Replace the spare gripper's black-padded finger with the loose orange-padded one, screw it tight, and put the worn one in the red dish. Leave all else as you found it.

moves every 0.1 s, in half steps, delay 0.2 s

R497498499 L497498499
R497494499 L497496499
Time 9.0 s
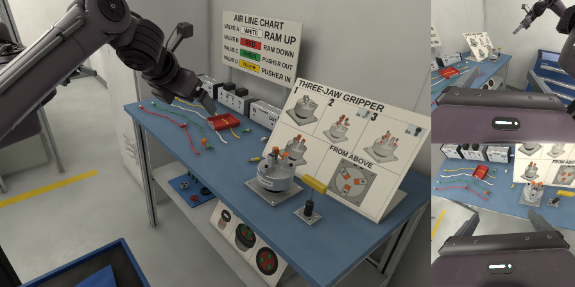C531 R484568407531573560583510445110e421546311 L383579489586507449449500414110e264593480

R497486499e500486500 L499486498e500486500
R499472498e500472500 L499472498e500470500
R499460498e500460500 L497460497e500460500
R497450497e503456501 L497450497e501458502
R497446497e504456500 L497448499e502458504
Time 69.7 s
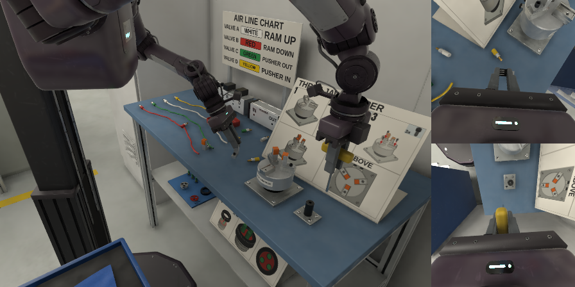C531 R562595380500600500580500560017e505488344 L516633462549584479459500409015e426562532

L499510498500500500511
L499502498500500500500
hold
hold
hold
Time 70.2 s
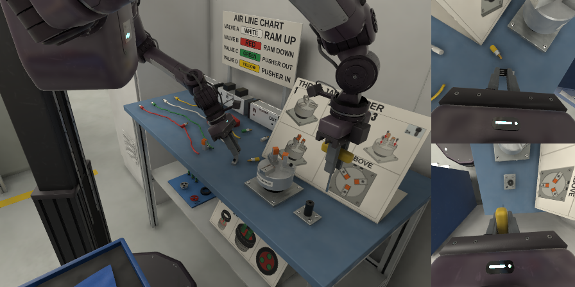C531 R562595380500600500580500560017e505488344 L516637462549584478459500409015e426563531

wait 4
L499500498
hold
hold
L497498499
hold
L497496499
L497482499
L496462500500502500506
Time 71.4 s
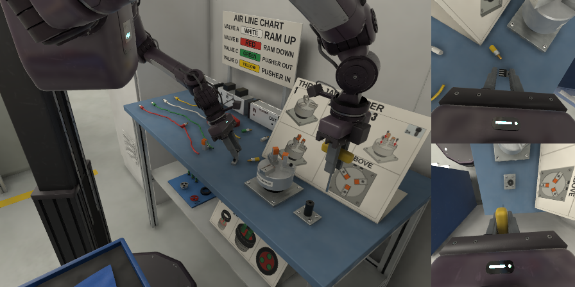C531 R562595380500600500580500560017e505488344 L516637461549584478459500409026e426563531

L489438505503514501500
L480424509507532501509
L464444518513556505500
L451474527519578507507
L445492529520588506500
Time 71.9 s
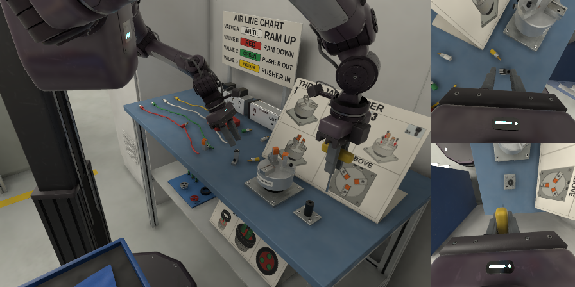C531 R562595380500600500580500560017e505488344 L513624463544586473444503417035e428555538

L443498530520590506506
L444498532521588508500
L447496533521588508507
L447496533521590508500e547482503
L445498533520588506505e554468504
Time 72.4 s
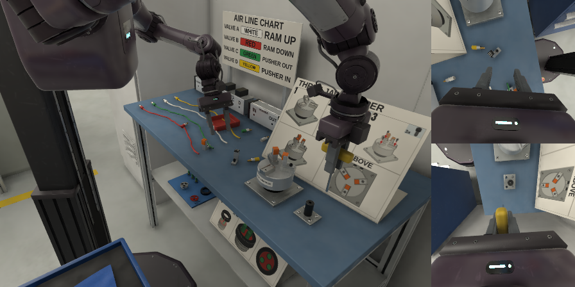C531 R562595380500600500580500560017e505488344 L499622472513594468401509486055e436546543

L452504535518576505500e550466504
L460512529514560507500e542476501
L478518514509534505500e538476501
L493520503e530472504
L496512502e519480503
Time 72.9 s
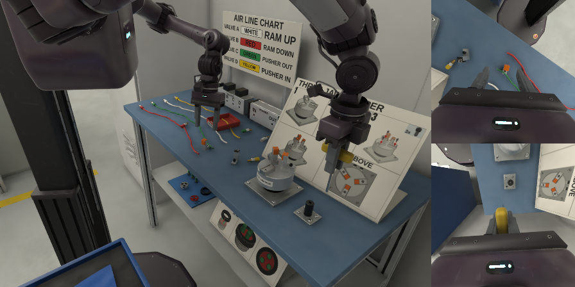C531 R562595380500600500580500560017e505488344 L488623480490598481413501550060e445539545

L497504499e509494500
Le506498499
hold
hold
hold
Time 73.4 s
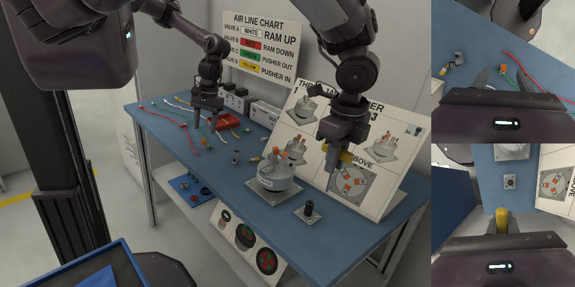C531 R562595380500600500580500560017e505488344 L487626480489598483416500554060e449535545

L497510499500502500488e519486498
L497522499500502500473e530470499
L497528499499502498500e538464496
L496534500497502499470e542464492
L498534501e539474489
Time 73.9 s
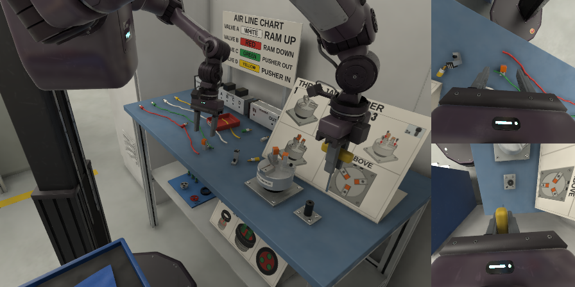C531 R562595380500600500580500560017e505488344 L486630480489598483417500555047e454529545

L496528502e533488485
L496524500e524494489
L497518499e519500489
L497508499
hold
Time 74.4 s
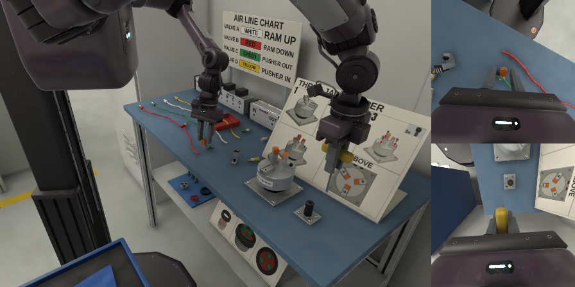C531 R562595380500600500580500560017e505488344 L487638480489598482417501555030e461525543

hold
L497500499500502500470
hold
hold
hold
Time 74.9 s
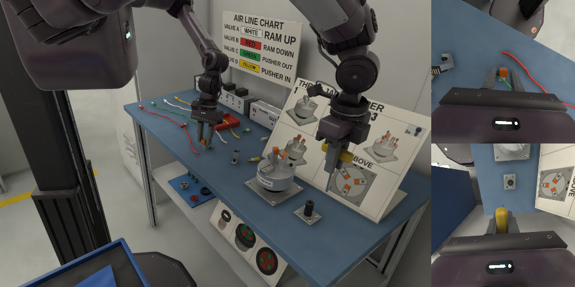C531 R562595380500600500580500560017e505488344 L486638481489598482417501556030e461525543

hold
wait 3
L491496489
L484490479
L487462480
L493432484502494499500
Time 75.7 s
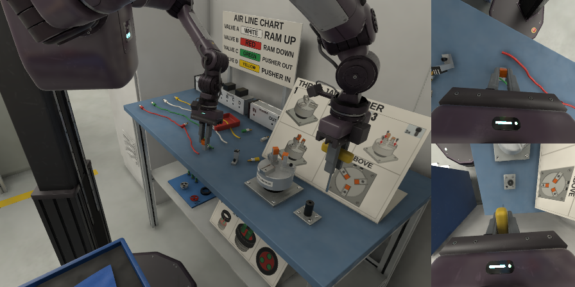C531 R562595380500600500580500560017e505488344 L485638479489598482417501556016e462525542

L513418475502474499500
L531422462501450502500
L547444448501430502500
L556464440502418499500
L562474437502414499500e557506461
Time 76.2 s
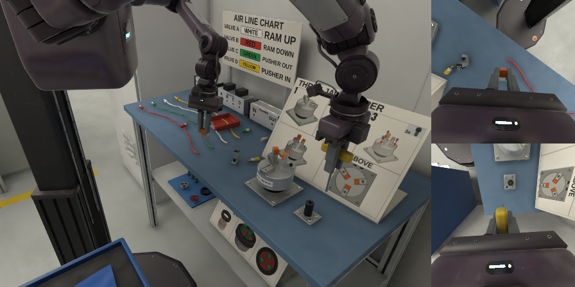C531 R562595380500600500580500560017e505488344 L488622473493598481408500538016e461521544

L562476437502412499500
L560474438503410501500
L556474440503410501500
L556476440502412499500
L554476441500412500500e564500423
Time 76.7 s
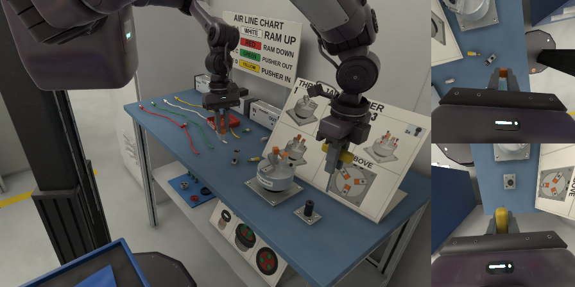C531 R562595380500600500580500560017e505488344 L506613455509598484413500451016e479523530

L554474441501410502500e569472414
L557474442501410502500e569448399
L555474442501412502500e559434392
L553474443501412502500e546442392
Re503504507 L552474444501412502500e532450389
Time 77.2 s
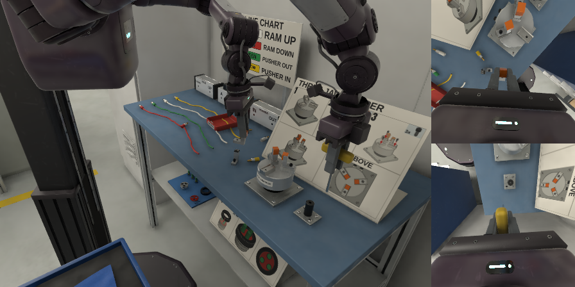C531 R562595380500600500580500560017e505488344 L523607438516599497479500402016e496514505

L550478445500414500500e521462394
L543496454500428500500e511482407
L529520467498446501500e505504423
L515538485497470499500e501512453
L504546498499490498500e502520475
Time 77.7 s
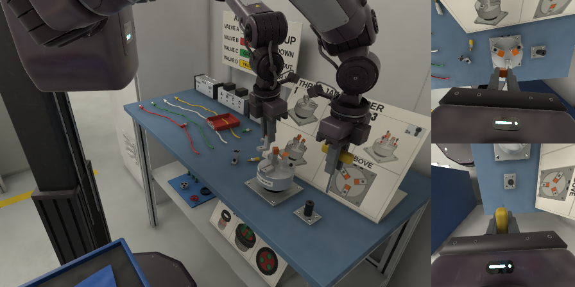C531 R562595379500600500580500560017e505487344 L536603423512599508552501414016e502507479

L497540503e502526486
L497530503e501522488
L495520502e500514491
L498504501e501504493
L496500502
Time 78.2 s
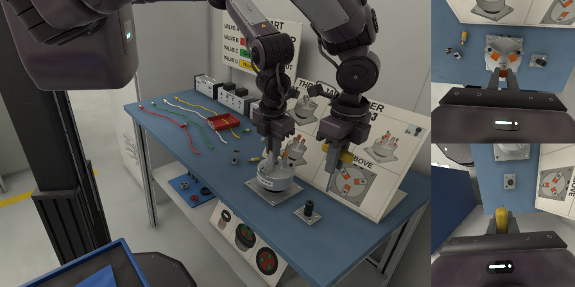C531 R562595379500600500580500560017e505488344 L538614422512599509559501419016e502511475

hold
hold
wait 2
L497498503
L495498504
hold
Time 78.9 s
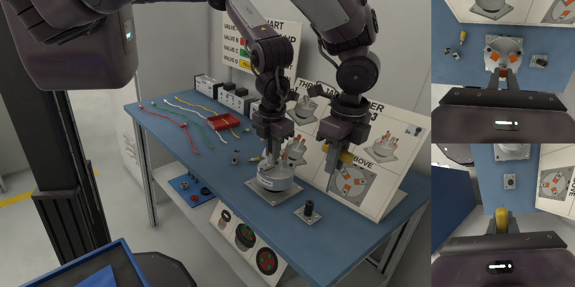C531 R562595379500600500580500560017e505487344 L538615422512599509559500419016e502511475

hold
hold
L500500504
L500500504500502500500
L498502505
L497504503
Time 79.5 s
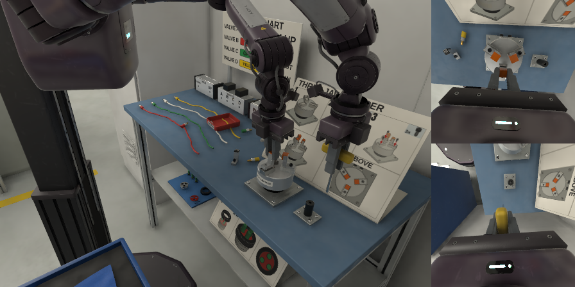C531 R562595379500600500580500560017e505487344 L538615423512599509559500419016e502511476

L496506502
L496504502
L497504503501500497500
L498502505503500497500
L497500503506500493500
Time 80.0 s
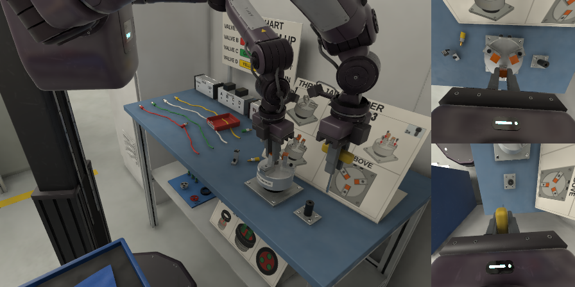C531 R562595379500600500580500560017e505487344 L538616423512599509558500419016e502512476

L496500502507500490500
L495502502506500493500
hold
hold
L497498503
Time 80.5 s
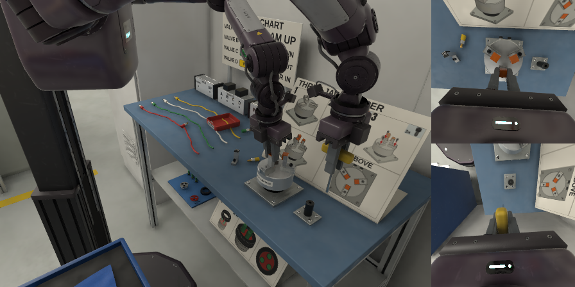C531 R562595379500600500580500560017e505487344 L538616423518598513558500419016e502512473

hold
hold
hold
L497498503500500500514
L497498503500500500512
hold
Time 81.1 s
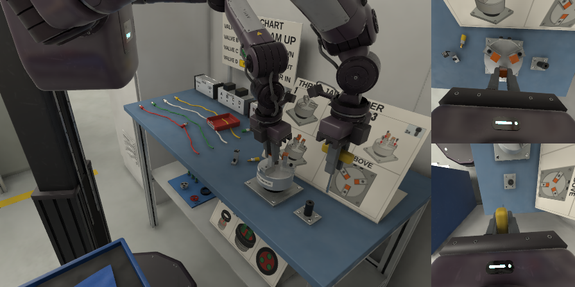C531 R562595379500600500580500560017e505487344 L538616423518598513558500419016e502512474

hold
L498498501
hold
hold
hold
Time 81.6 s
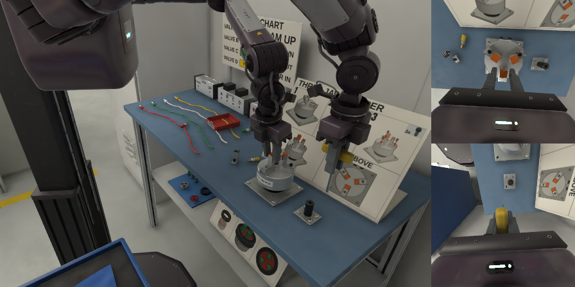C531 R562595379500600500580500560017e505487344 L538616423518598513558500419028e501512473

hold
L495484502
L494468505500504500500
L489456514500524500500
L480454524499548503500
L474472534499570507500
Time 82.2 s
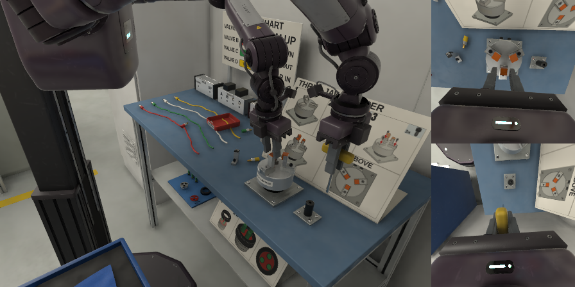C531 R562595379500600500580500560017e505487344 L537611424518598512552501414028e502507477

L469498543500582509500
L465512544500586509500e490474555
L464512542500588509500
L466510542501590508500
L465512544503588507504
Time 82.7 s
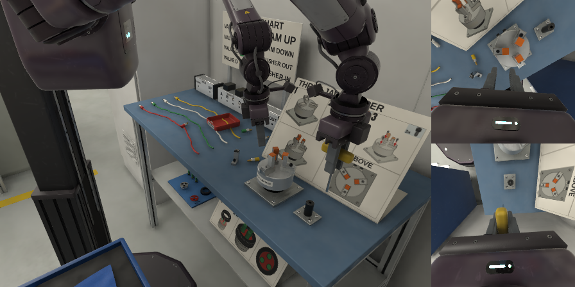C531 R562595380500600500580500560017e505487344 L529609434515599498478502402028e499498494

L464512547505588506500
L464512547505588506505e490500531
L466510546507588506500e489516540
L464512547509588505505e490524537
L467518548508588503500e489528540
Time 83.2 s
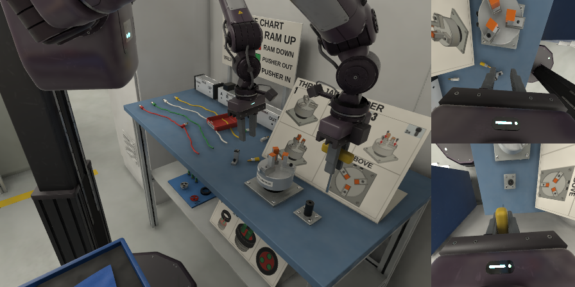C531 R562595379500600500580500560017e505488344 L520613446505600495412502452033e495496504

L468526545508584503500e489542540
L474540536507566501500e493556527
L484552523504542500500e498562514
L492554512503520501500e498558505
L497552503500506500505e502546495
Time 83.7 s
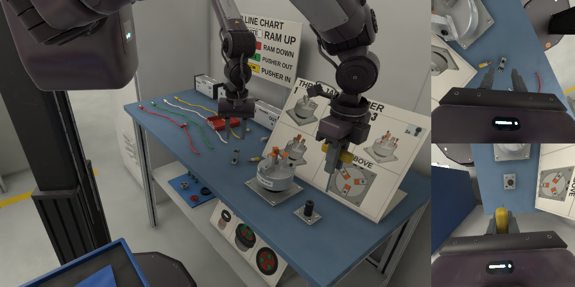C531 R562595380500600500580500560017e505488344 L513622457500600500401501516038e493508513

L497544499e504534489
L497530499e504520489
L497518499e503514492
L498506501e502506495
Le501502497
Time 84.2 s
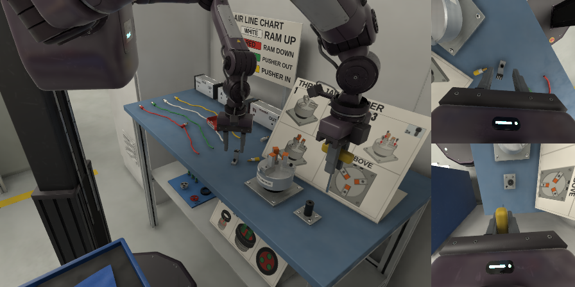C531 R562595379500600500580500560017e505487344 L513633457500600500402500519043e493516512

hold
L498500501
L498500501500500500503
hold
hold
hold
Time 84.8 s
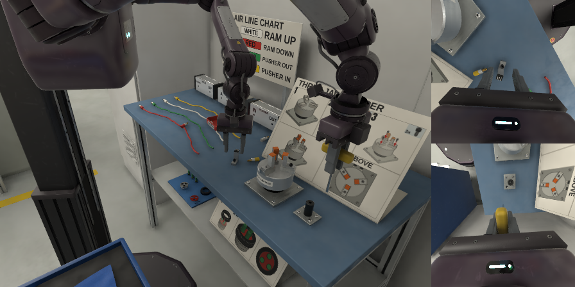C531 R562595379500600500580500560017e505487344 L513633457500600500402500519043e493516512

L498498501502500499494
hold
hold
L497498499500500500504
hold
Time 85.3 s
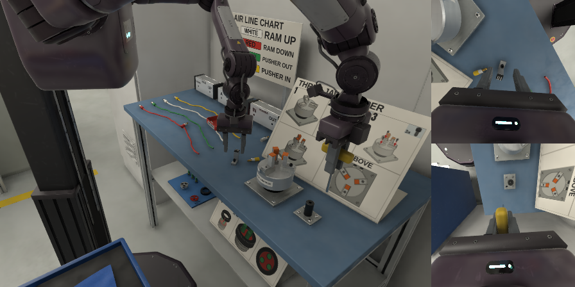C531 R562595379500600500580500560017e505487344 L513633457500600501402500519046e494516511

L498498496
hold
hold
hold
hold
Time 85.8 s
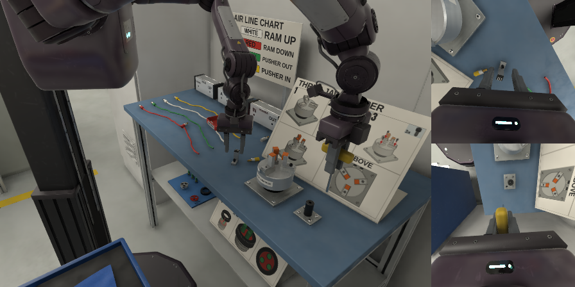C531 R562595379500600500580500560017e505487344 L513633457500600501402500519040e494516511

hold
L498512501498500501494
L501526502498500501481e496528502
L499534503e497536497
L498534501499500498480
L498528501
L498522501
L497510499500500500500
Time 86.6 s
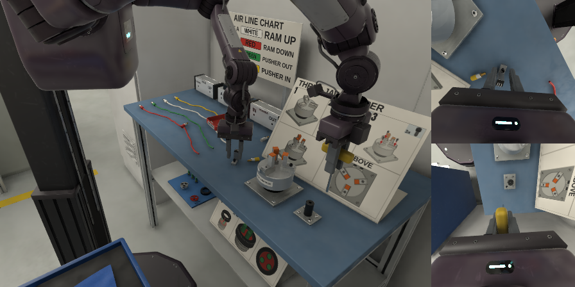C531 R562595379500600500580500560017e505487344 L513641457500600500402500519020e493523510

hold
hold
L498498501500500500481
hold
hold
L498500501
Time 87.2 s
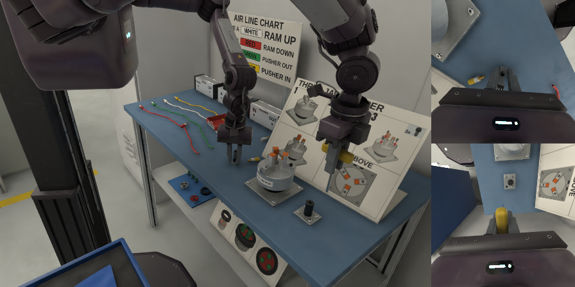C531 R562595379500600500580500560017e505487344 L513643457500600500402500519020e493524510

hold
hold
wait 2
L498486501
L498470501
L498444501
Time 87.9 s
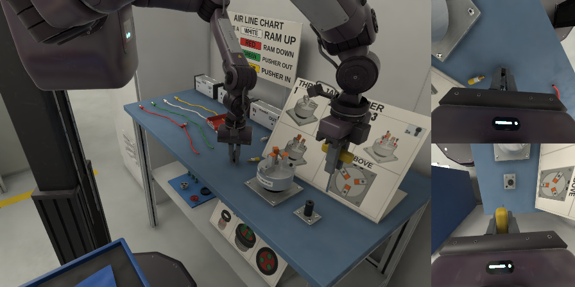C531 R562595379500600500580500560017e505487344 L513643457500600500402500519009e493524509

L497420499
L501404493500504500500
L507400481500508500500
L522418455501518502500
L535444427501528502500
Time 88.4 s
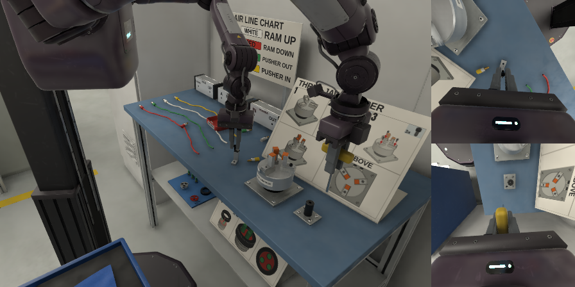C531 R562595380500600500580500560017e505487344 L514626456501600499402501520009e492514514

L545466410502534499500
L547480404502536499500
L546486403500538500500
L544488408499536498500
L536498425499530498500
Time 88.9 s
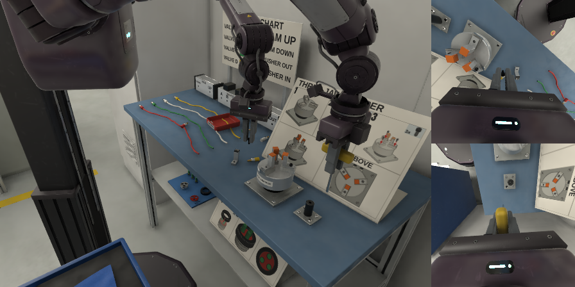C531 R562595379500600500580500560017e505487344 L525611434500600500412499548009e500506491

L526510447499522498500
L512518473499512498500
L502522495
L500514504
L497504503
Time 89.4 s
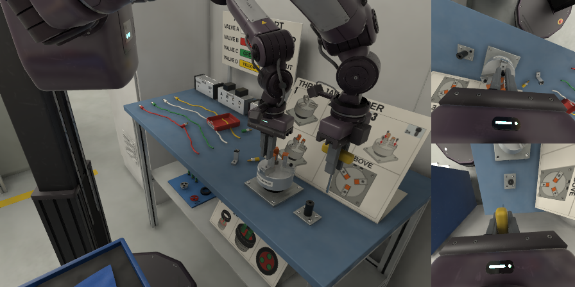C531 R562595379500600500580500560017e505487344 L533613418500600500424500566009e502509476

L496500502
hold
hold
hold
hold
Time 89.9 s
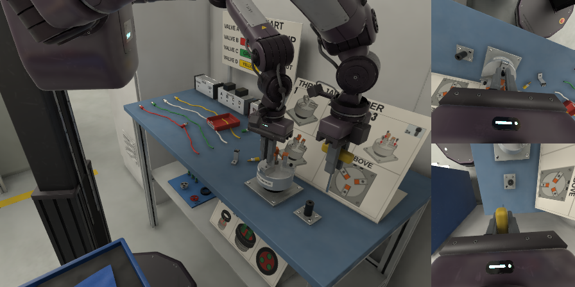C531 R562595379500600500580500560017e505487344 L533615418501600500424500565009e502509476

hold
hold
L497498503
L498498505
hold
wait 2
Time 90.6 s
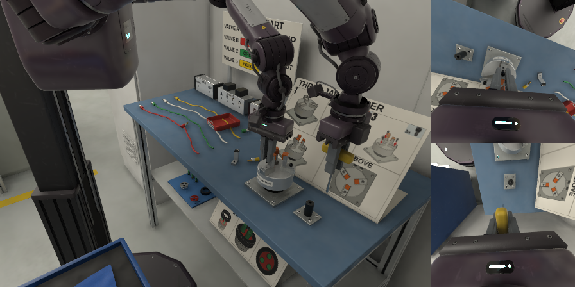C531 R562595379500600500580500560017e505487344 L533615419500600500424500565009e502509476

L496502502
L495504502498500501500
L495506502
L495508504498500501500
L497508503
L499508503
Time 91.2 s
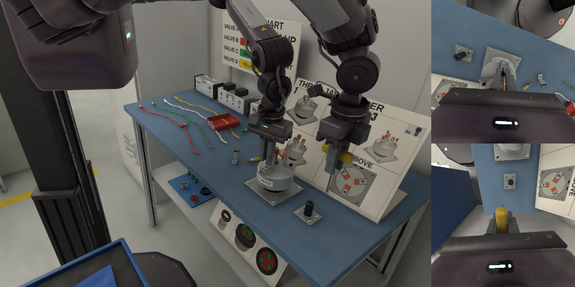C531 R562595379500600500580500560017e505487344 L533617419500600499424500565009e502510477

L498506501
L496506502
L496506502
L496506502
L496508502
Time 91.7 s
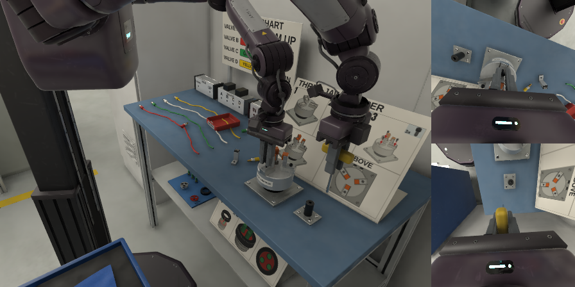C531 R562595379500600500580500560017e505487344 L533619419500600499424500565009e502512476

L496508502
L496506502
hold
L497500503
hold
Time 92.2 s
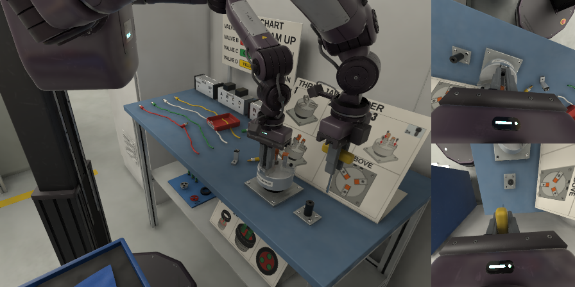C531 R562595379500600500580500560017e505487344 L533621419500600499424501565009e502513476

hold
hold
L497500503500500500514
L497500503500500500511
hold
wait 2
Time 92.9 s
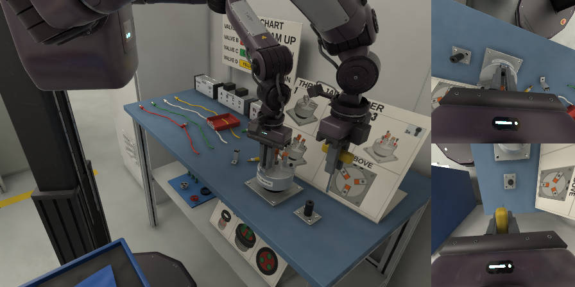C531 R562595379500600500580500560017e505487344 L533621419500600499424501565012e502513476

L496498502
hold
hold
hold
L499482503
L495464504498496501506
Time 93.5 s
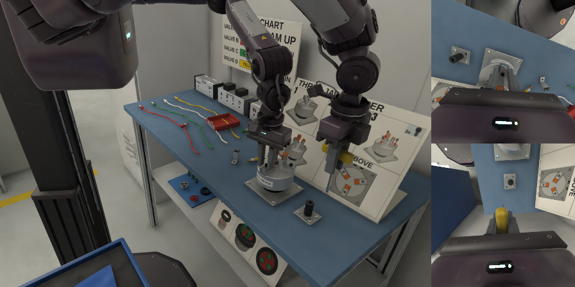C531 R562595379500600500580500560017e505487344 L533621419500600499424500565020e502513476

L488448516490484498500
R495498504 L482442532482468495516
R488496516500496500500 L475458551471448493500
R478496530500492500500 L467482563462430493510
R463496549499486498500 L466492566457422491500e433532659
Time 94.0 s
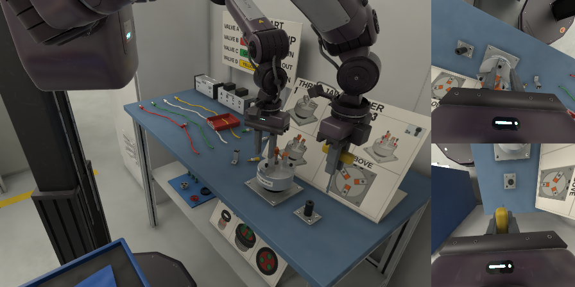C531 R562595379500600500580500560017e505487344 L531611422502600492417506555036e501508488

R451496566499482498500 L469492562457422491510
R443496574500478500500 L470492560457424491500
R440496577500478500500 L472490561457424491510
R440498577500478500500 L472492565457424491500
R443498578500476500500 L473492567457424491510
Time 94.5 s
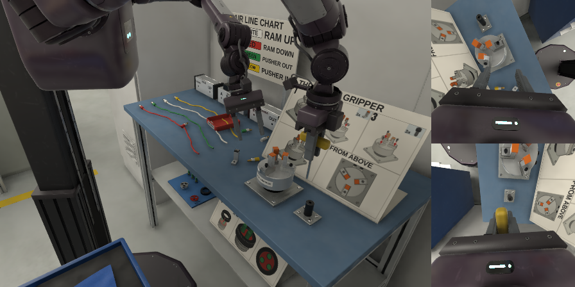C531 R552595394501600500570500571017e505485347 L523608439527589464404522482056e481516529

R442496576501476502500 L472492570458424490500
R444498571501478502500 L475492571461430491504
R459510551502484499500 L477494556471446493500
R476522529502492499500 L486496537482464495500e467500508
R492526510 L494498516491484495500
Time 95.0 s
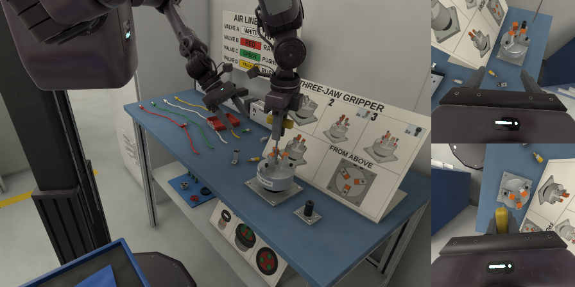C531 R535594417500600500552500586017e507484360 L515605460564569465449504414080e444523550

R500524500
R500520496500498500500 L499502498500500500500
R497516497
R496508500
R497502499
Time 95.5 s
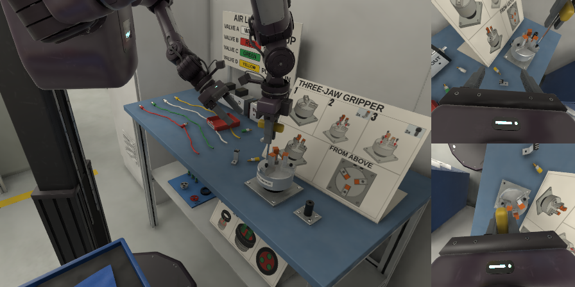C531 R534601419500600500549500587017e509487362 L514605463569566468459499409080e442523550

hold
hold
hold
hold
hold
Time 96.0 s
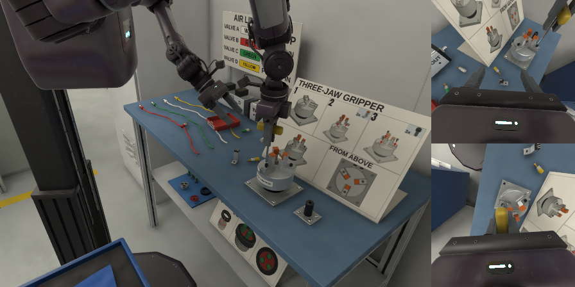C531 R534602420500600500549500587017e509488363 L514605463569566468459500409080e442523550

hold
hold
R498498496 L498500495
R498498495 L497500493
hold
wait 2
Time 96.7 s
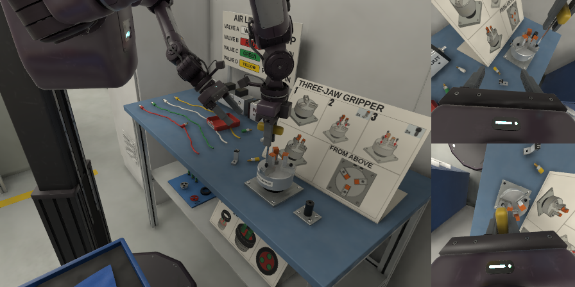C531 R534602419500600500549500587017e509488363 L514605463569566469459500409080e443523550

R498502496
R498506495
R498510496 L498498496
R498512496500508500500
R497508497499544498500
